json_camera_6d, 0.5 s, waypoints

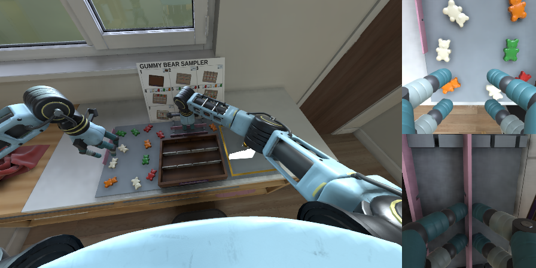R -66 -44 711, -3 41 91, -12 -90 41, 1, tips 19 -8 131, 19 9 131, -19 9 131, -19 -9 131. L -343 58 488, 0 56 83, 99 -9 6, 35, tips 19 26 131, 19 -26 131, -19 -26 131, -19 26 131. Base. Camera 594, 0 -56 -83
{"right": {"position": [-0.066, -0.044, 0.711], "rotation": [-0.992, 0.098, -0.073, -0.120, -0.905, 0.409], "gripper": 0.001, "thumb": [0.019, -0.008, 0.131], "index": [0.019, 0.009, 0.131], "middle": [-0.019, 0.009, 0.131], "ring": [-0.019, -0.009, 0.131]}, "left": {"position": [-0.343, 0.058, 0.488], "rotation": [-0.114, -0.821, 0.560, 0.993, -0.094, 0.064], "gripper": 0.035, "thumb": [0.019, 0.026, 0.131], "index": [0.019, -0.026, 0.131], "middle": [-0.019, -0.026, 0.131], "ring": [-0.019, 0.026, 0.131]}, "base": [0.000, 0.000, 0.000]}

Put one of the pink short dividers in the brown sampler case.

{"right": {"position": [-0.067, -0.057, 0.687], "rotation": [-0.989, 0.120, -0.087, -0.145, -0.902, 0.408], "gripper": 0.000, "thumb": [0.019, 0.017, 0.115], "index": [0.019, -0.027, 0.105], "middle": [-0.019, -0.027, 0.105], "ring": [-0.019, 0.026, 0.105]}, "left": {"position": [-0.343, 0.057, 0.488], "rotation": [-0.114, -0.820, 0.560, 0.993, -0.094, 0.064], "gripper": 0.035, "thumb": [0.019, 0.026, 0.131], "index": [0.019, -0.026, 0.131], "middle": [-0.019, -0.026, 0.131], "ring": [-0.019, 0.026, 0.131]}, "base": [0.000, 0.000, 0.000]}
